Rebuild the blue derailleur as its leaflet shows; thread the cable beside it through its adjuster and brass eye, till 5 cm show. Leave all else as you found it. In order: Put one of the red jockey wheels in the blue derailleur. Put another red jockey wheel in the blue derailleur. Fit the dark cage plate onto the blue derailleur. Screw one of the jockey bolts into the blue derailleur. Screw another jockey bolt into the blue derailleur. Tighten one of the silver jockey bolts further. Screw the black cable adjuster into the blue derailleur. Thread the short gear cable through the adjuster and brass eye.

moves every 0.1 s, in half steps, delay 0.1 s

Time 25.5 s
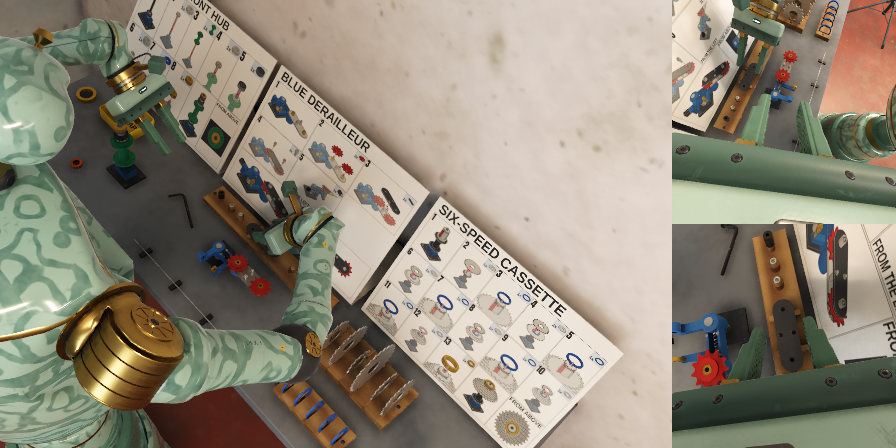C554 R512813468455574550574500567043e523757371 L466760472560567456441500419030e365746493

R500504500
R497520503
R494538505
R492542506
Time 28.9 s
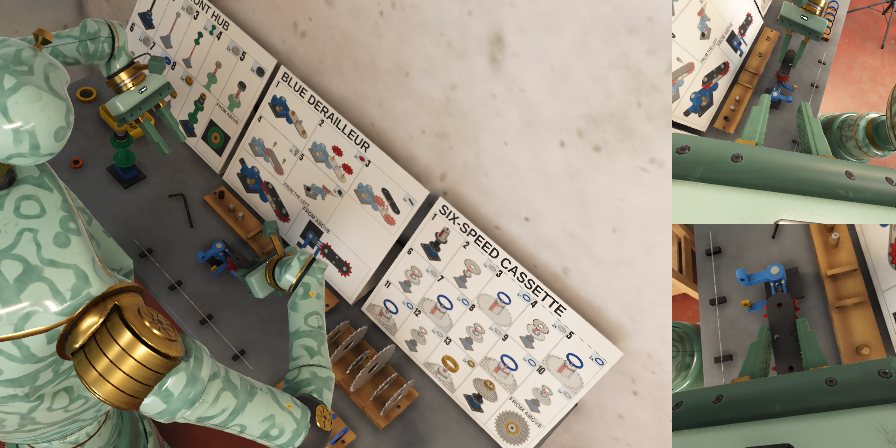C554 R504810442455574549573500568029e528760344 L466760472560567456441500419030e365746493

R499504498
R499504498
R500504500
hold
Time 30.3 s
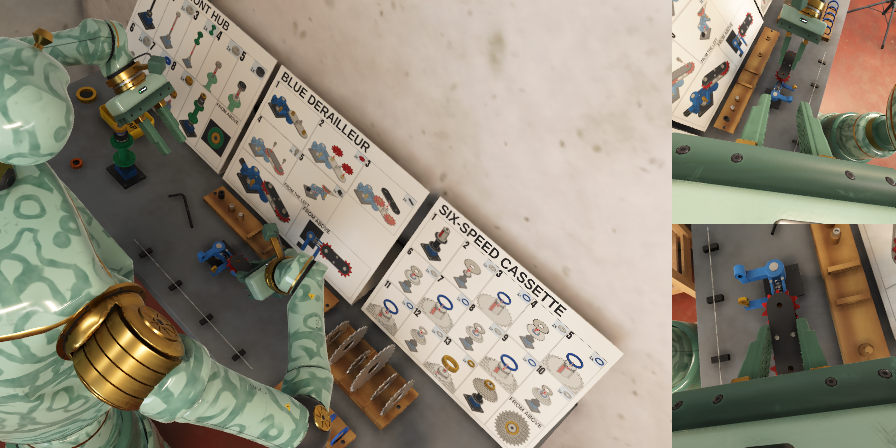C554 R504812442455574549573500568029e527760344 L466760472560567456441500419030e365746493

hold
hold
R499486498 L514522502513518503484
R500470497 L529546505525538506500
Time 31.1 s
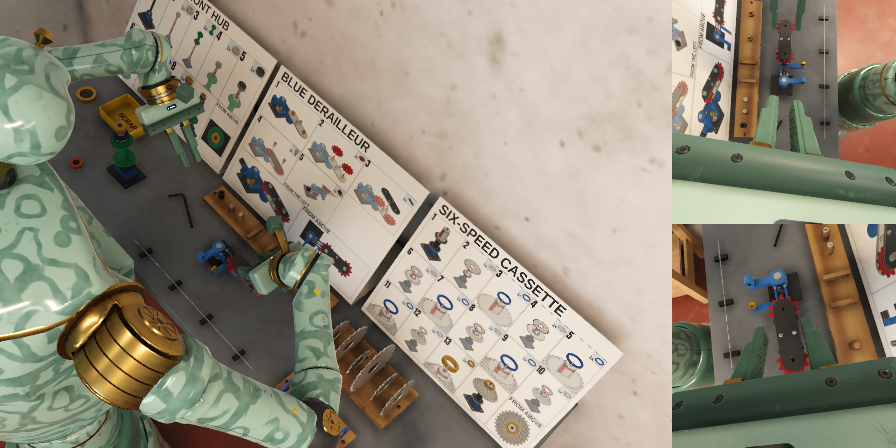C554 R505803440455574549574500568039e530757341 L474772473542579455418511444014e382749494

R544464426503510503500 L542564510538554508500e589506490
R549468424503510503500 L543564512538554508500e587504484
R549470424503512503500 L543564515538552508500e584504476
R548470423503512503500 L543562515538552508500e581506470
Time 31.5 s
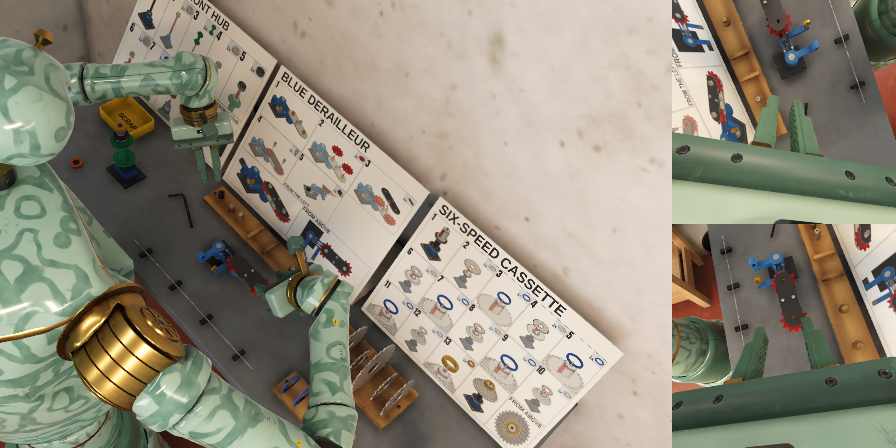C554 R515794423458573555579500561039e533750324 L484788476518593467402516491014e401751492

R547472424503512503500 L543562515536554507500
R546472427503510503500 L544566516536554507500
R540476435501508502500 L541572516533548506500
R533480448501508502500 L536574512529540505500
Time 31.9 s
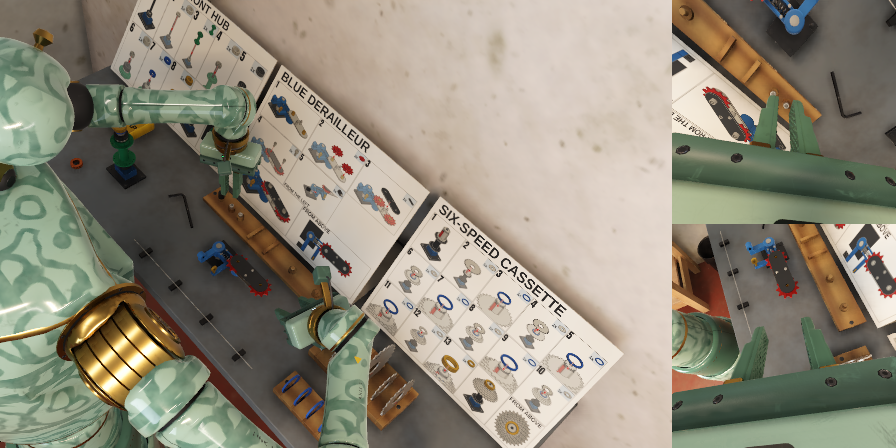C554 R525788408462571559584500554039e532739307 L494802479503599489406507533014e418752485

R517488471 L522566508520526502500
L508552504510510500500
R500500500 L500530503
L498510501
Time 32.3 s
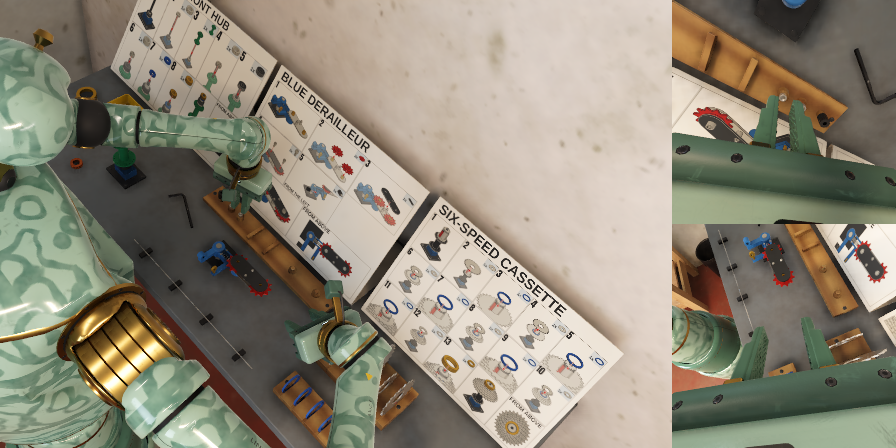C554 R528786402463571561585500552039e532732301 L498815481500600500412500548014e426754478

hold
L500500500500500500500
L500500500
hold
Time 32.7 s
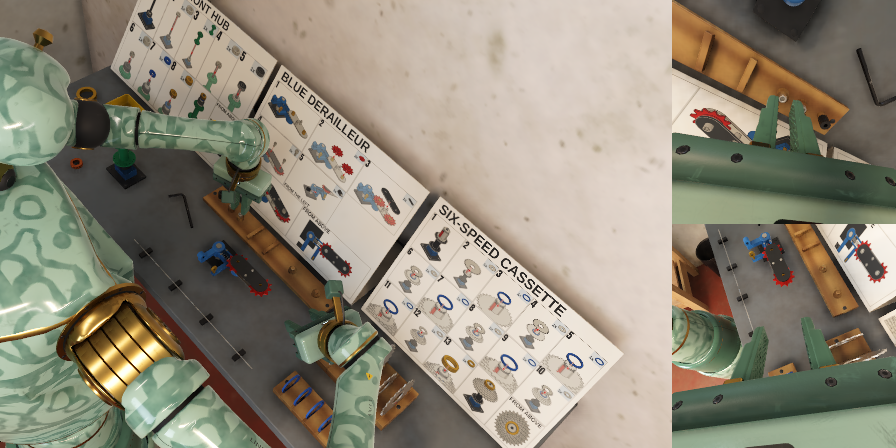C554 R529786402463571560585500552039e532732301 L498815481500600500412500548014e426755477

L500502500
L500514500
L501528502
L501530502
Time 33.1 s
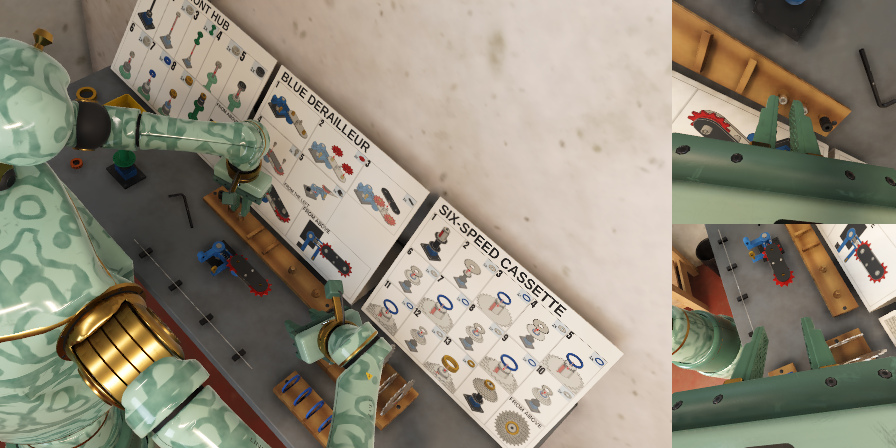C554 R528786402463571560585500552039e532732301 L498817481500600500412500548014e426755477

L503524500
L500512500
hold
hold
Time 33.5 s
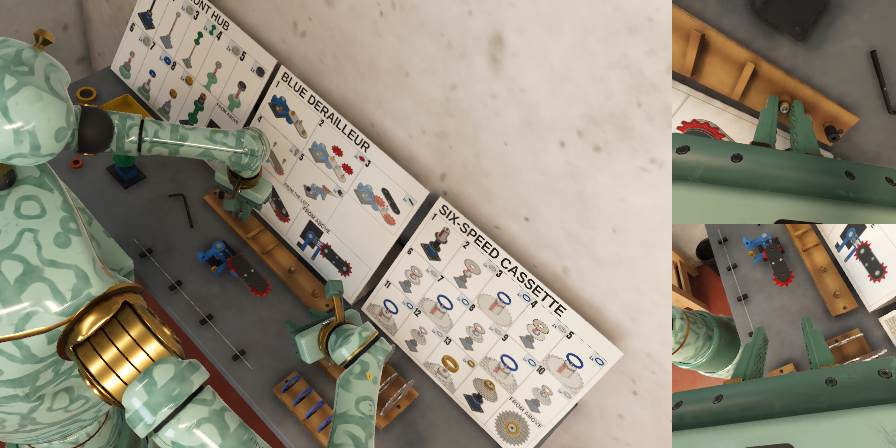C554 R529786402463571560585500552039e532732301 L499822481500600500412500548014e427756475

L500498500500500500486
hold
hold
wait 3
L500486500
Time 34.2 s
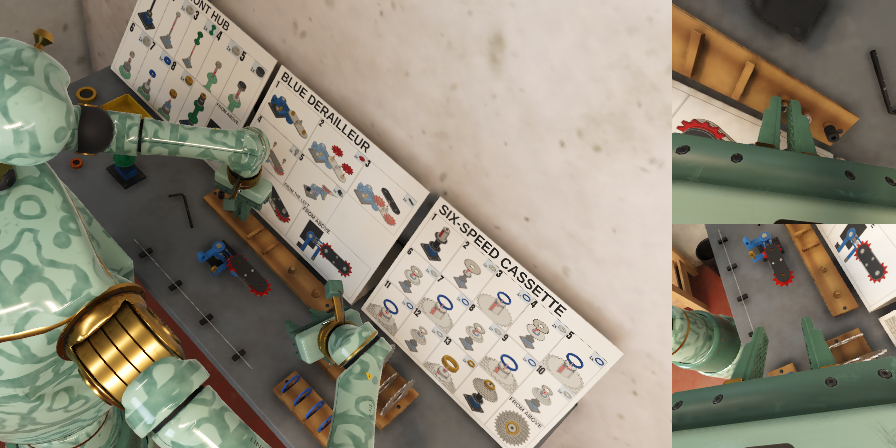C554 R528786402463571560585500552039e532732301 L499822481500600500412500548009e427756475

L500468500
L502446490
L507434477
L514442447
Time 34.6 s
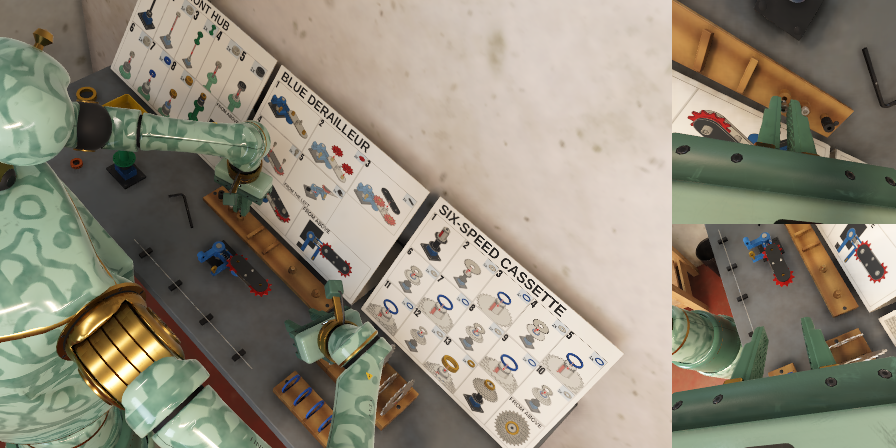C554 R528786403463571560585500552039e532733301 L499815481501600500412500548009e426755477

L523458420498500501500
L526478402
L528492398
L528500395
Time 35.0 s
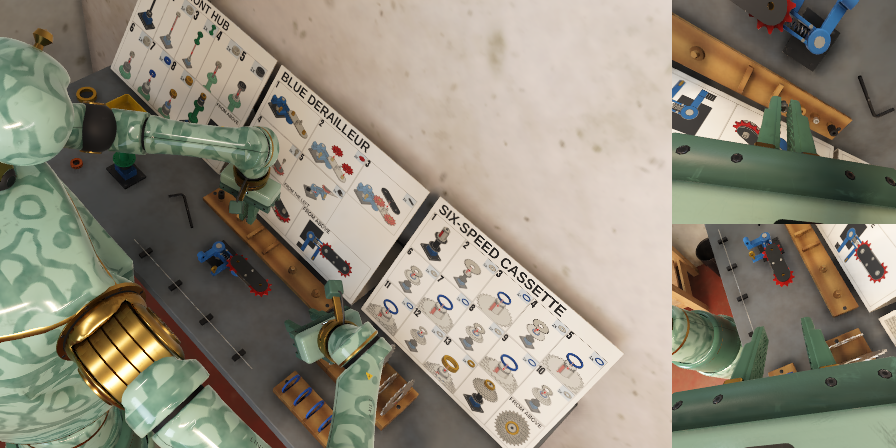C554 R528786402463571560585500552039e532733301 L502806468500600500412500548009e431754473

L527500396
L526500402
L524502412
L516510433
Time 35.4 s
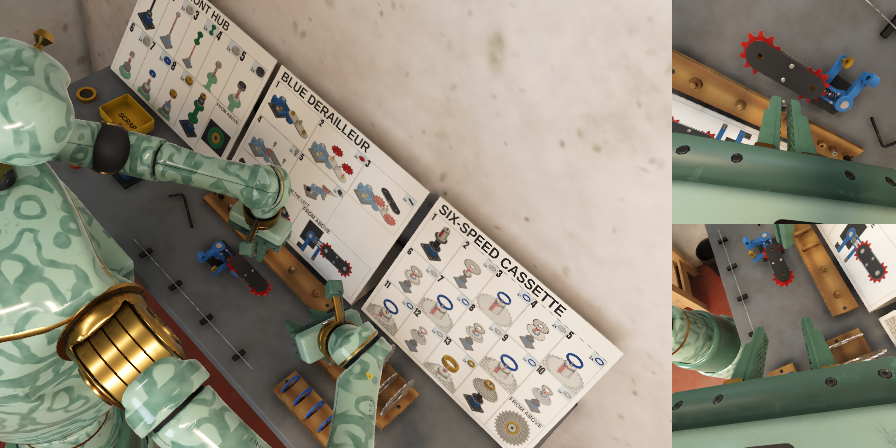C554 R528786402463571560585500552039e532733301 L509806444500600500412500548009e439755463

L509516457
L504512479
hold
hold
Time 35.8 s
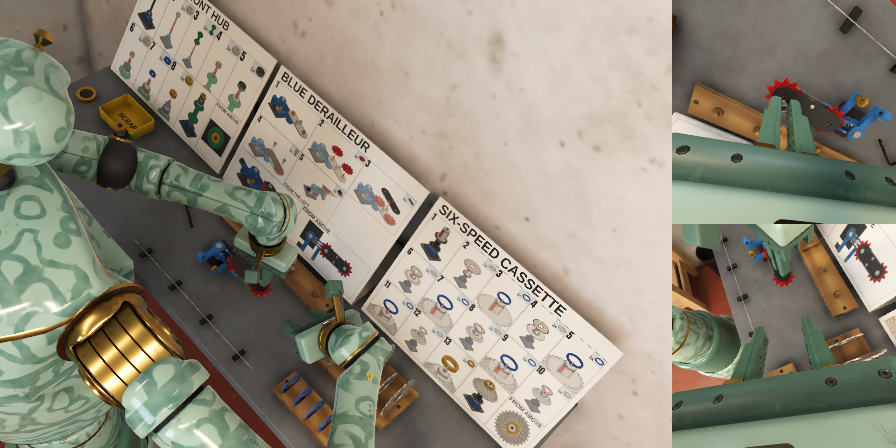C554 R529786402463571560585500552039e532733301 L511809433500600500412500548009e442755456

hold
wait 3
L500504500
L499508498
L497508497
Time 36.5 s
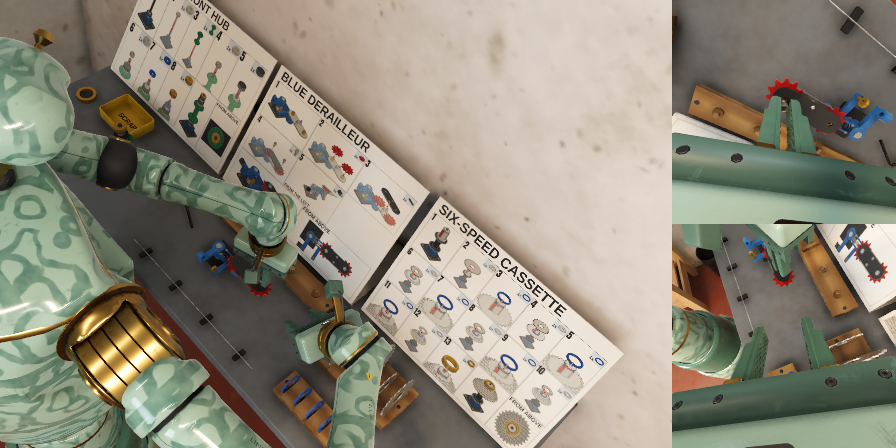C554 R529786402463571560585500552039e532732301 L511809434500600500412500548009e442755456

L497506500
L498506501
L498506501
hold
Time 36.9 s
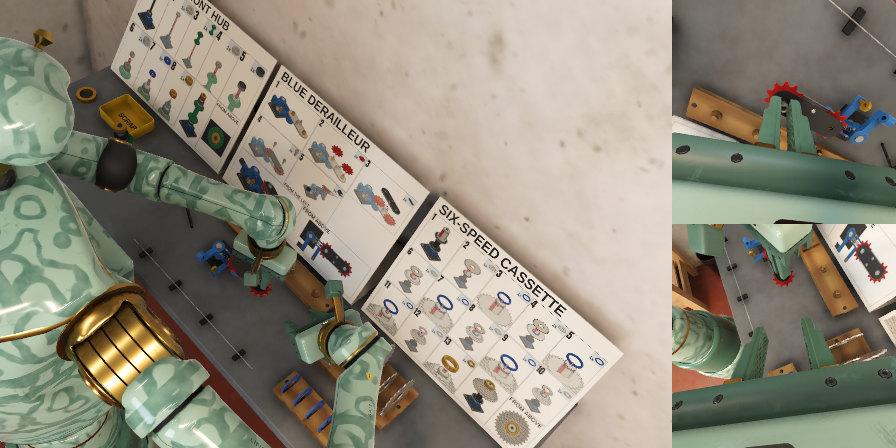C554 R528786402463571560585500552039e532732301 L511811433500600499412500548009e442755455

hold
hold
hold
L500500500500546500500
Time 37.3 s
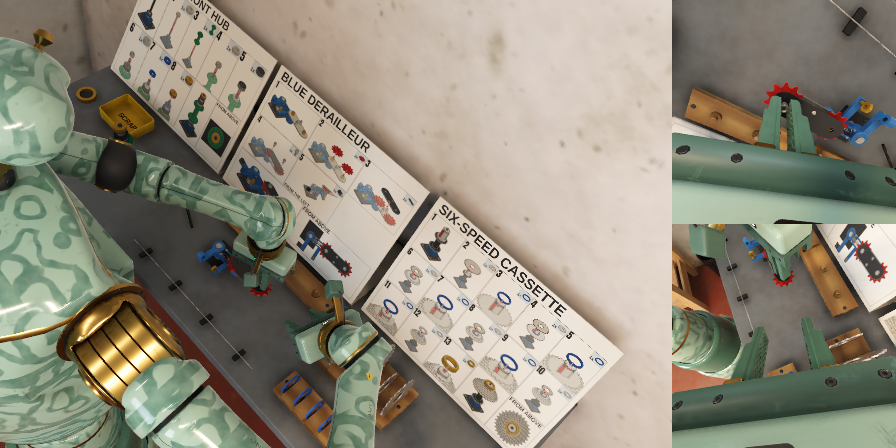C554 R529786402463571560585500552039e532732301 L511811433500600499412500548009e442756455

L501502502500592500500
L501502502500612500500
L501502502500614500500
L501502502500612500500
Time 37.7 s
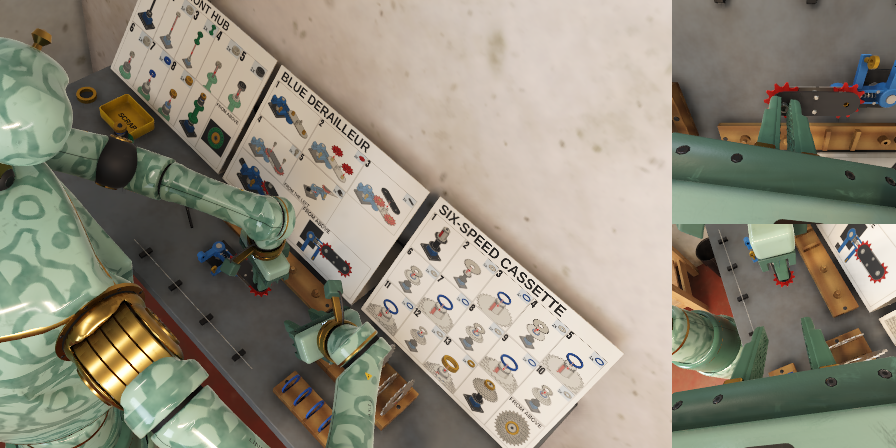C554 R528786402463571560585500552039e532732301 L511811433500600500459500591009e442754456

L501502502499612498500
L501502502499614498500
L501502502500614500500
L500502500500612500500
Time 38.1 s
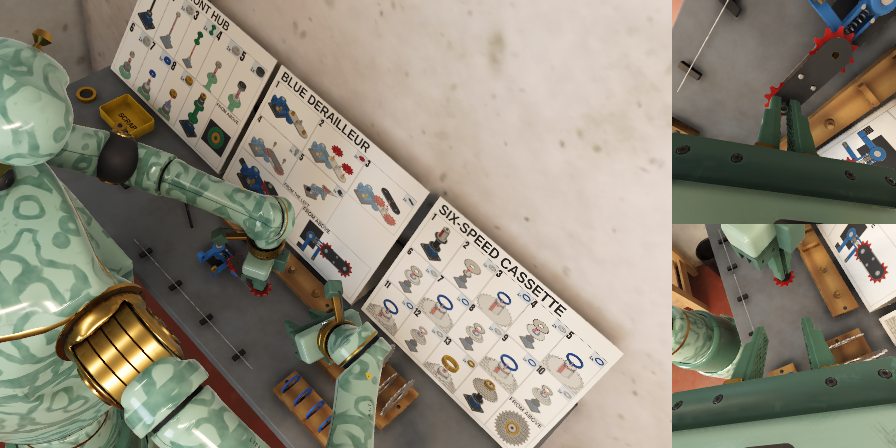C554 R528786402463571560585500552039e532733301 L511811433500600499540500592009e443753458

L500502500500612500500
L502502499500612500500
L502502499499614498500
L500502500499614498500
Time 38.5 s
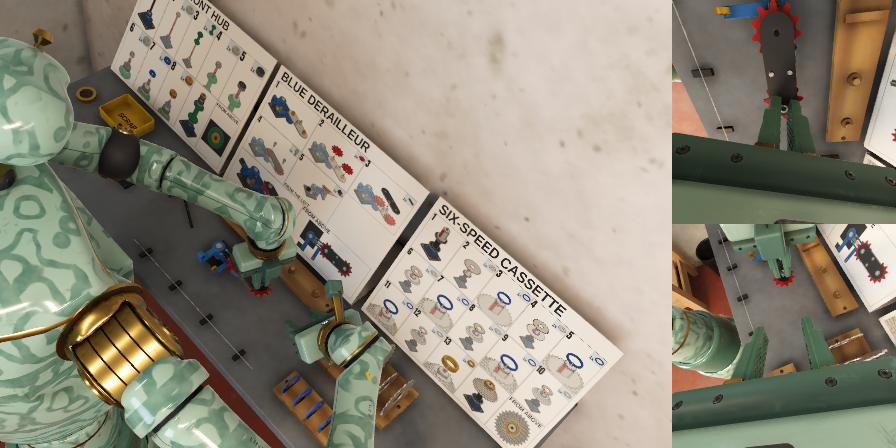C554 R528786402463571560585500552039e532733301 L511811433500600500595500532009e443752459

L500500500500612500500
L500500500500612500500
L500500500500614500500
L500500500500614500500
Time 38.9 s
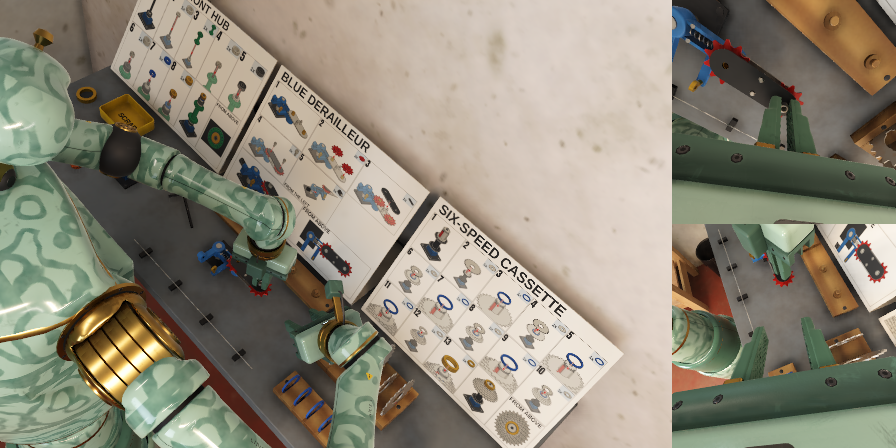C554 R528786402463571560585500552039e532733301 L511811433500600500587500451009e444751460

L500500500498614501500
L500500500498612501500
L500500500499612498500
L500500500499612498500
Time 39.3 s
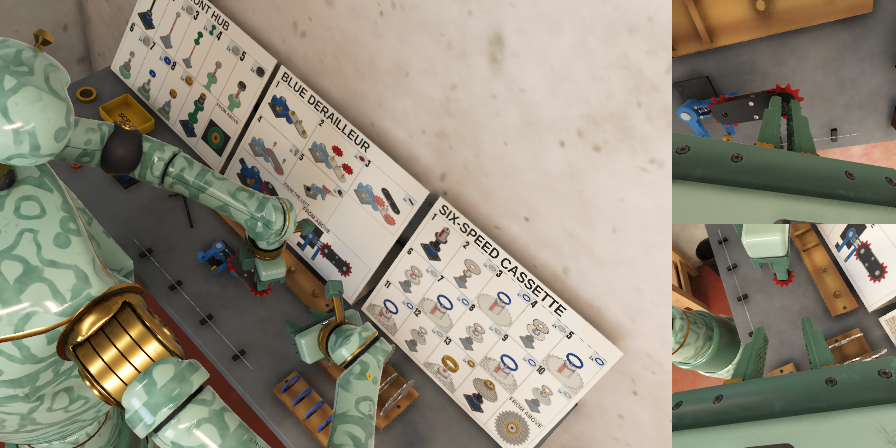C554 R529786402463571560585500552039e532732301 L511811433500600500522500402009e444750460

L500500500500612500500
L500500500500612500500
L500500500500606500500
L500500500500566500500
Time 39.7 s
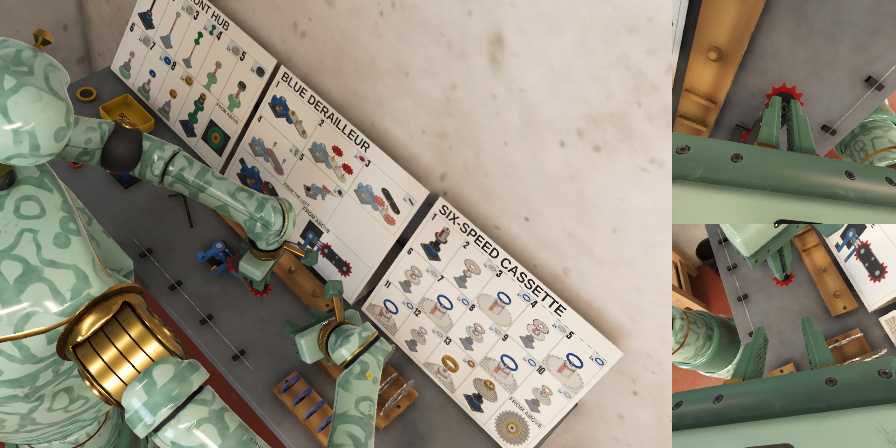C554 R528786402463571560585500552039e532732301 L511811433500600500443500418008e444749461

L500500503498524501500
hold
L501500502500500500500
L501500502500492500510
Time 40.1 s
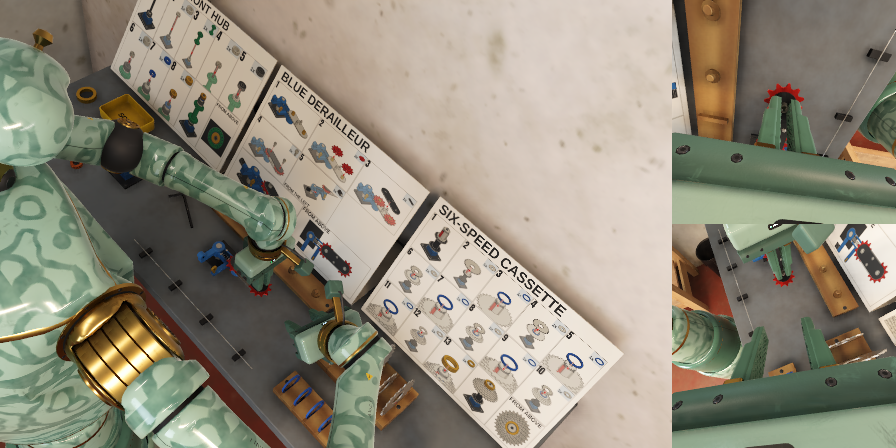C554 R528786402463571560585500552039e532732301 L511811433500600499428499431008e445749461

L501500502500450500507
L500500500502404499500
L499500498502384499500
L497500500500380500500
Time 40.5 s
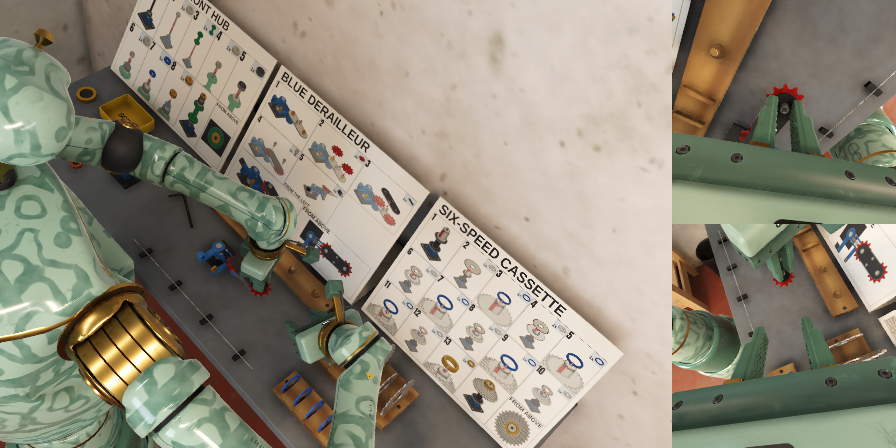C554 R529786402463571560585500552039e532732301 L511812433500600500467500406015e444749461

L498500501500380500500
L500500500501380502500
L499500498501380502500
L499500498502378499500
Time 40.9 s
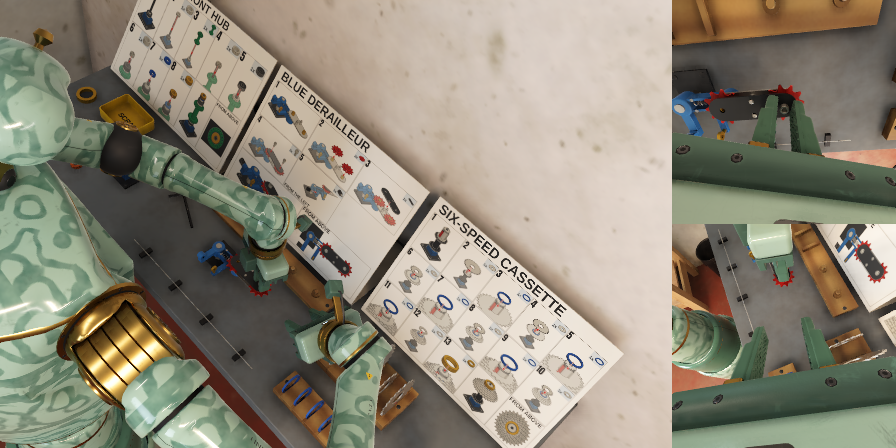C554 R529786403463571560585500552039e532732301 L511812433500600499552499415015e444750460

L498500501502378499500
L498500501500380500500
L500500500501380502500
L500500500501380502500
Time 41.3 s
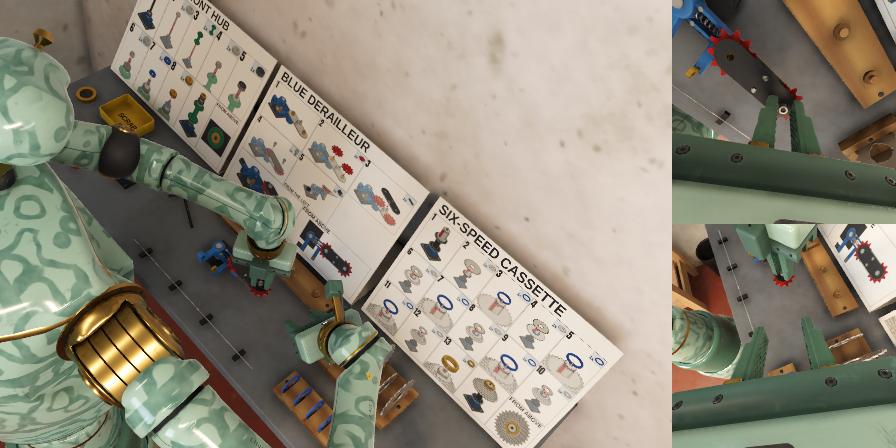C554 R528786402463571560585500552039e532732301 L511812434501600499597499477015e443752460

L499500498500380500500e500500500
L499500498500380500500
L498498501501380502500
L498498501501380502500
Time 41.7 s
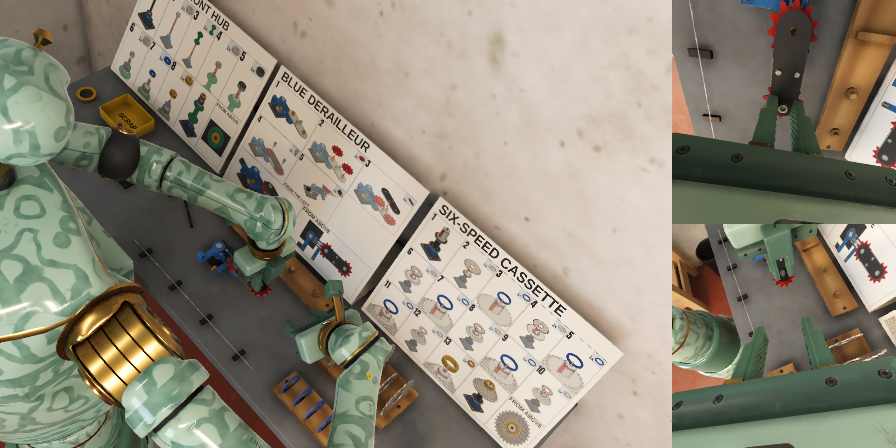C554 R528786402463571560585500552039e532732301 L511812433500600499572500569015e443752459

L500500500502380499500
L499500498502380499500
L499500498500380500500
L500498500501380502500
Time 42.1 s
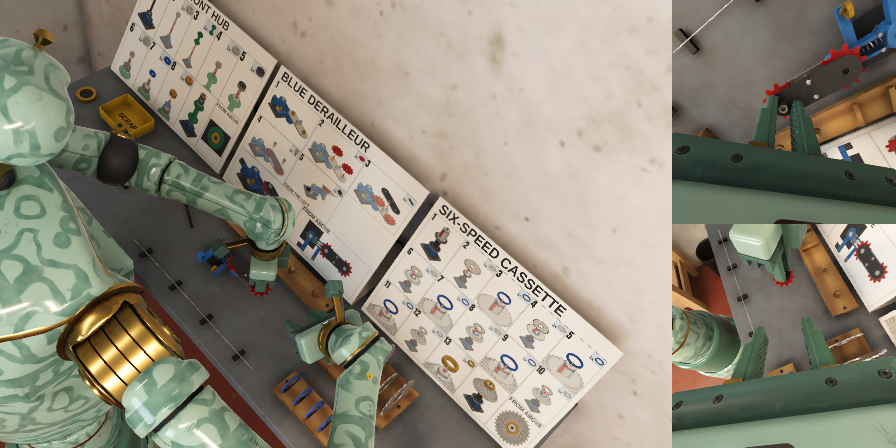C554 R528786402463571560585500552039e532732301 L511812433501600500491500600015e442754458

L500500500501380502500
L499500498500380500500
L497500500502380499500
L498498501502378499500
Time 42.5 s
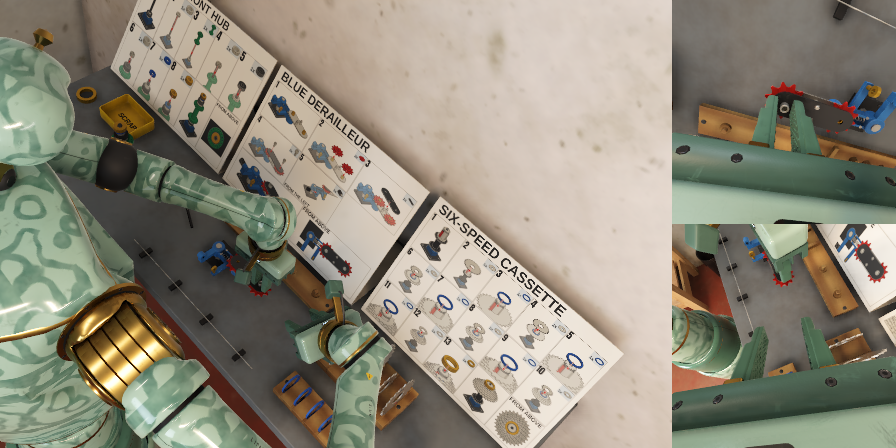C554 R529786402463571560585500552039e532732301 L511812433500600499417500556015e442755455

L499500498500378500500
L499500498501388502500
L500500500501430502500
L500500500502474499485
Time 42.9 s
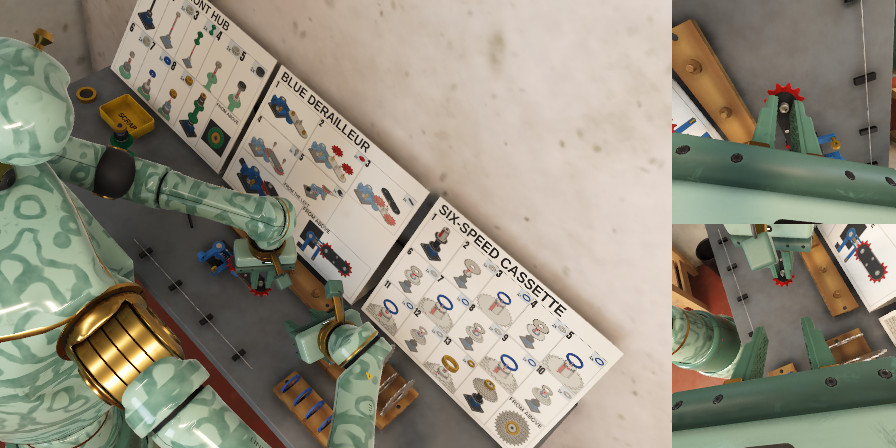C554 R529786402463571560585500552039e532732301 L511812434500600499401500483015e441757453

L498500501502498499500
L498498501500514500500
L500498500500554500500
L500498500499596498500
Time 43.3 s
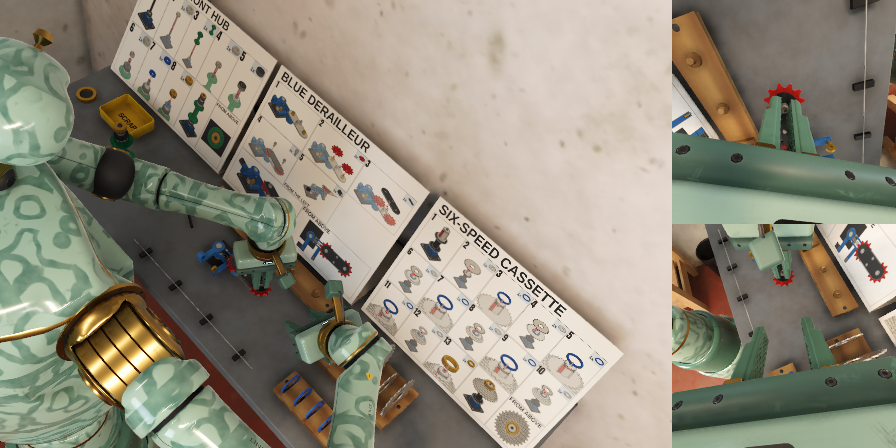C554 R528786402463571560585500552039e532732301 L511812433500600500403500475009e441758452

L500498500499616498500
L500498500500620500500
L500498500500620500500
L500498500498620501500
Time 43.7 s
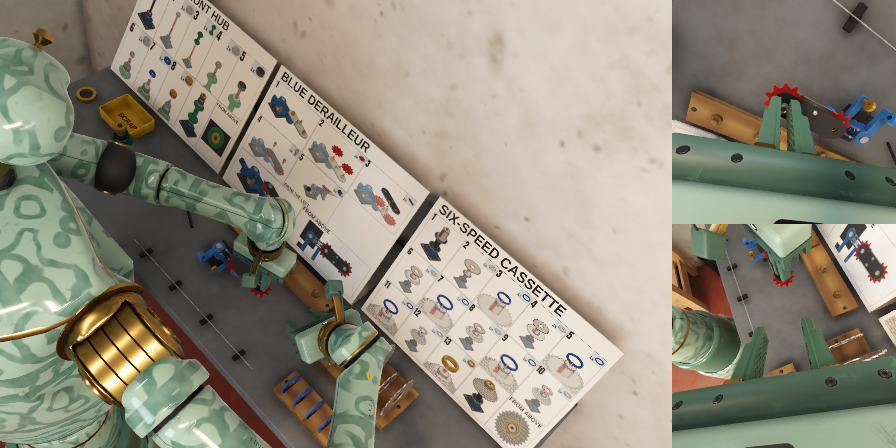C554 R528786402463571560585500552039e532732301 L511812433500600500420500560009e442756455

L501498502498620501500
L501498502500620500500
L501498502499620498500
L501498502499620498500
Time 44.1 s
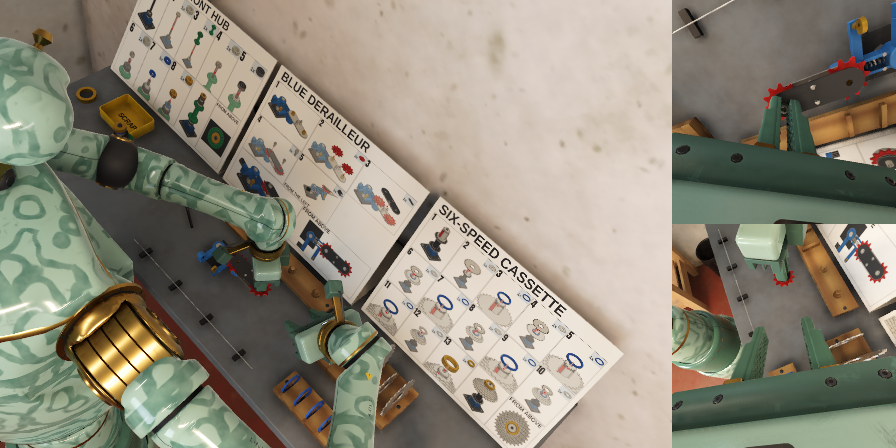C554 R528786402463571560585500552039e532732301 L511812433500600500496500600009e442754456

L501498502499620498500
L501496502500618500500
L501496502500620500500
L501496502500620500500
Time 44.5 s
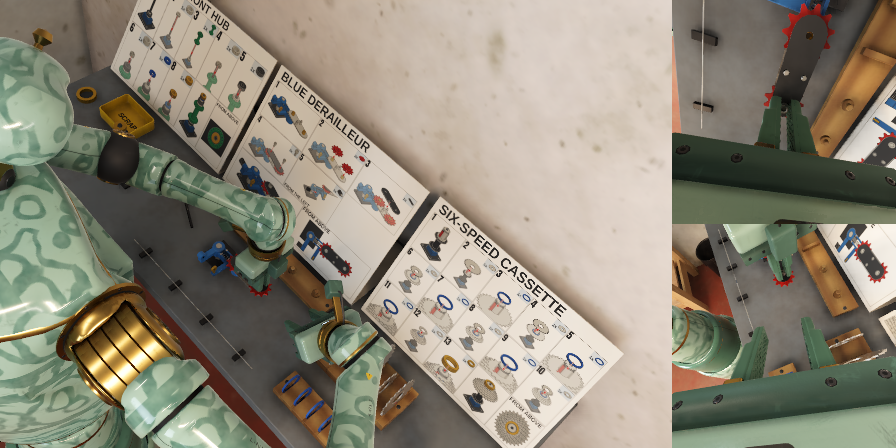C554 R528786402463571560585500552039e532732301 L511812433500600499575501566009e443753458

L501496502499620498500
L501496502499620498500
L501496502499620498500
L501496502499620498500
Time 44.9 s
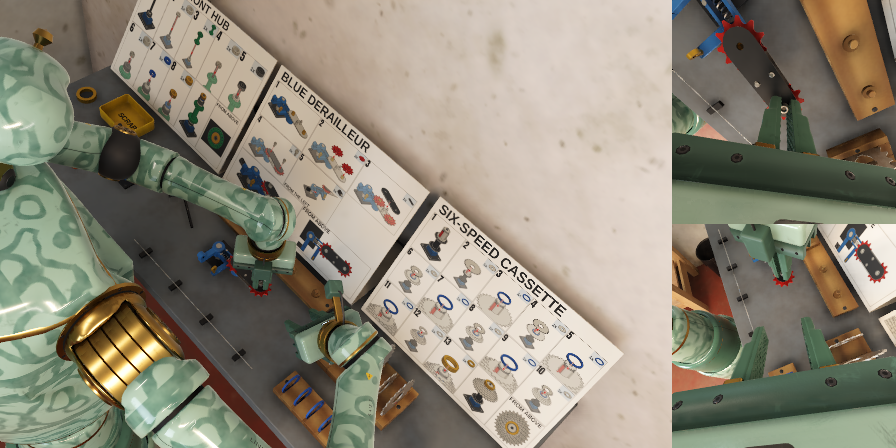C554 R528786402463571560585500552039e532732301 L511812433500600499599500483009e443752459

L501496502499620498500
L501496502499620498500
L501496502499620498500
L501496502499620498500
